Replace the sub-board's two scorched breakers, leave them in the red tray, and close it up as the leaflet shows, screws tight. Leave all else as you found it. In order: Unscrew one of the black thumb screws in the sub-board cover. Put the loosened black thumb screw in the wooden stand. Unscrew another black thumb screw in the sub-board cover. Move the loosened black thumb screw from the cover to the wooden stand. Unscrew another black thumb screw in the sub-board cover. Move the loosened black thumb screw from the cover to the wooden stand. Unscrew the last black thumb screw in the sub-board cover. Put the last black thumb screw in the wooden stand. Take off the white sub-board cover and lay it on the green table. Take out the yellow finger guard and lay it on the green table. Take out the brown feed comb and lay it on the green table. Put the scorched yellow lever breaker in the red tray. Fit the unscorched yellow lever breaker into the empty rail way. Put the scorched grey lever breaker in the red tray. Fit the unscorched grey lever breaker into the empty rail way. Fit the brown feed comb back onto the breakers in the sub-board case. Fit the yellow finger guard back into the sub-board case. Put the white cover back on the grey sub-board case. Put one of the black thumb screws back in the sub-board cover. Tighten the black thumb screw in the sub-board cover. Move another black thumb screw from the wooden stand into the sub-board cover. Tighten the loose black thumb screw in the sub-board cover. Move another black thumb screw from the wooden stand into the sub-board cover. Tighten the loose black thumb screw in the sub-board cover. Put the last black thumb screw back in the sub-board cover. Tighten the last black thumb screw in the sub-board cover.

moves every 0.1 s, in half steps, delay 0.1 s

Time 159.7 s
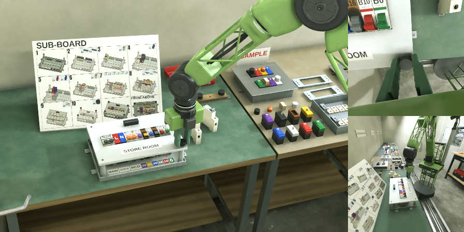C537 R520773566500600500584500553023e593626533

R500498500502420500500
R502498500500420500500
R502498500500422500500
R502498500502422500500
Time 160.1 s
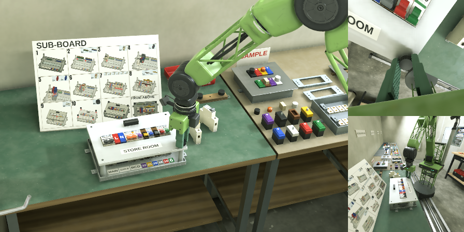C537 R520773566500600500532500595023e593626533

R500498500500422500500
R502498500500420500500
R502498500502420500500
R502498500500422500500
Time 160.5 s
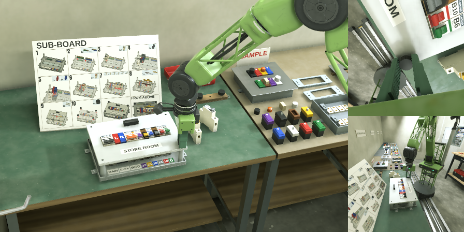C537 R520773566500600500472500596023e593626533

R502498500500422500500
R502498500502420500500
R502498500500420500500
R502498500500422500500
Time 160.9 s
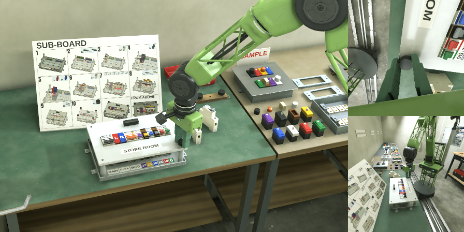C537 R520773566500600500422500562023e593626533

R502498502502422500500
R500498500500420500500
R500498500500420500500
R500498502500422500500
